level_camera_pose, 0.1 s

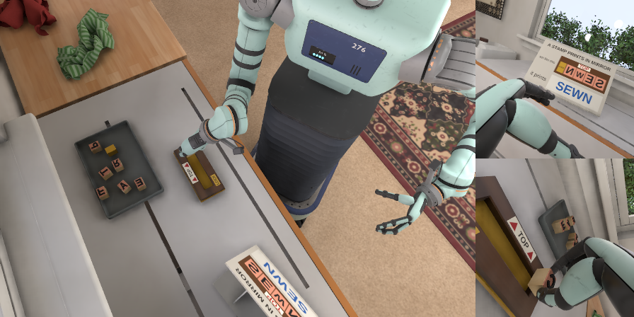R -105 834 420, -21 92 34, -87 -2 -50, 13, tips 12 22 104, 13 57 105, 5 37 57. L 399 791 236, -92 36 14, 18 9 98, 81, tips 13 10 103, 18 -89 104, 3 -89 105. Base. Camera 1673, 4 90 43, 100 -4 0
R474709355479592534413498450013t500500500i500500500m500500500 L600698309408536514518509598081t500500500i500500500m500500500 B500500500

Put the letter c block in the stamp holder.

R474711355479592534413499450000t501514496i502486496m500500498
